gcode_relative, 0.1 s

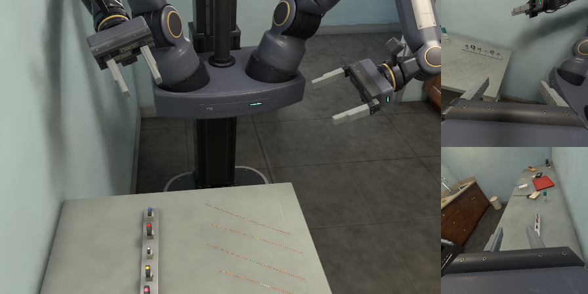R 486 -257 1144, 87 27 -42, 19 -95 -24, 50. L 452 133 1039, -4 -94 -34, -99 0 14, 110. Camera 1116 -245 1494, -76 16 -63, 20 98 1

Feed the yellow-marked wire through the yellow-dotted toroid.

T1 G91 G1 X5.4 Y7.6 Z-8.0 A2.7 B2.3 C-2.0 S50.1
